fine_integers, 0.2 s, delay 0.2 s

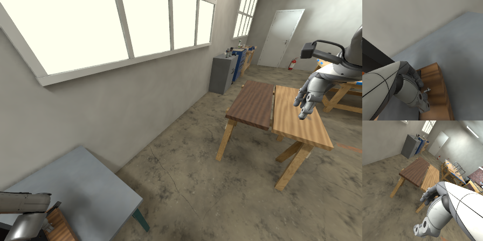R 445 -383 1293, 0 0 -100, 78 -62 0, 62, tips 12 12 134, 25 90 135, 6 90 135, -11 91 131. L 313 646 715, 0 0 -100, -26 -97 0, 8, tips 17 -34 122, 18 -68 124, 7 -47 80, -11 -44 72. Base. Head -2 37. Camera 141 -2 1489, 79 -3 -61, -4 -100 0
44464,-38261,129252,28301,13638,-56,6191,1228,1214,13399,2460,9042,13518,635,9006,13502,-1122,9054,13110,31326,64611,71520,31115,-4060,-8,773,1691,-3370,12208,1849,-6790,12355,705,-4736,7974,-1060,-4357,7153,0,0,0,-357,6522

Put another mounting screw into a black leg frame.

44418,-38272,129260,28299,13634,-55,6193,1198,1235,13388,2463,9067,13521,637,8994,13499,-1124,9041,13108,31362,64590,70999,31184,-4086,-11,744,1740,-3383,12204,1845,-6796,12353,699,-4739,7903,-1060,-4331,7084,1,-6,-1,-357,6522
